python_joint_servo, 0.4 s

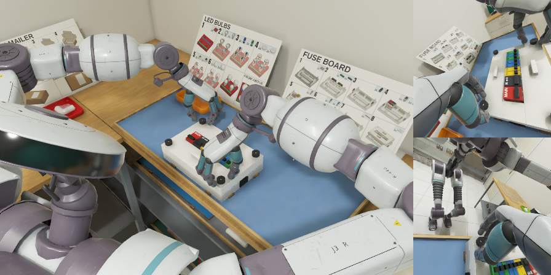R joints 131 50 -91 116 128 -76 -71, 557 -90 97, 2 2 -100, -67 74 0, 35, tips 21 30 153, 34 85 155, 9 85 154. L joints 142 43 -107 96 117 -51 -30, 781 91 98, 0 3 -100, -28 96 3, 35, tips 21 -30 153, 33 -86 155, 9 -85 155. Torso joints 276. Camera -44 -398 824, 66 38 -65, 46 -89 -6
right.servo_j([2.286, 0.869, -1.589, 2.021, 2.232, -1.321, -1.235])
right.gripper.move(0.035)
right.move_thumb(0.021, 0.030, 0.153)
right.move_index(0.034, 0.085, 0.155)
right.move_middle(0.009, 0.085, 0.154)
left.servo_j([2.472, 0.758, -1.861, 1.675, 2.038, -0.891, -0.528])
left.gripper.move(0.035)
left.move_thumb(0.021, -0.030, 0.153)
left.move_index(0.033, -0.086, 0.155)
left.move_middle(0.009, -0.085, 0.155)
torso.move(0.276)

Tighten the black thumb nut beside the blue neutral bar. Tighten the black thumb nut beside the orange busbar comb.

right.servo_j([2.265, 0.672, -1.572, 1.911, 2.259, -1.747, -1.782])
right.gripper.move(0.017)
right.move_thumb(0.021, 0.039, 0.153)
right.move_index(0.034, 0.078, 0.155)
right.move_middle(0.009, 0.078, 0.154)
left.servo_j([2.656, 0.757, -2.088, 1.852, 1.609, -0.685, 0.329])
left.gripper.move(0.016)
left.move_thumb(0.021, -0.042, 0.153)
left.move_index(0.034, -0.078, 0.155)
left.move_middle(0.009, -0.078, 0.155)
